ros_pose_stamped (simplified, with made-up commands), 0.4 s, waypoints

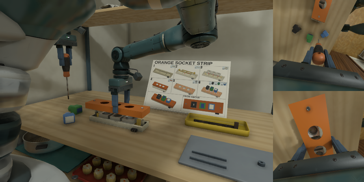R 472 -23 80, -1 0 -100, -98 20 1, 78. L 488 239 254, 0 -1 -100, -99 11 0, 33. Base. Camera -140 -244 281, 95 25 -20, 25 -97 1
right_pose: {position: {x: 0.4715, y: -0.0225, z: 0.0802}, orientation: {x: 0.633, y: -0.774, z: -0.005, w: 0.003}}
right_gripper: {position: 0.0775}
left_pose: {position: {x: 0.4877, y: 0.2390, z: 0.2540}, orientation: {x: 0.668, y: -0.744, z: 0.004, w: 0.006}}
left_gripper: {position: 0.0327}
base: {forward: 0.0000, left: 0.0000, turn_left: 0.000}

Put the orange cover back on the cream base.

right_pose: {position: {x: 0.4860, y: -0.0227, z: 0.0662}, orientation: {x: 0.633, y: -0.774, z: -0.003, w: 0.000}}
right_gripper: {position: 0.0679}
left_pose: {position: {x: 0.4995, y: 0.1879, z: 0.2647}, orientation: {x: 0.688, y: -0.726, z: 0.004, w: 0.006}}
left_gripper: {position: 0.0000}
base: {forward: -0.0002, left: -0.0001, turn_left: 0.000}
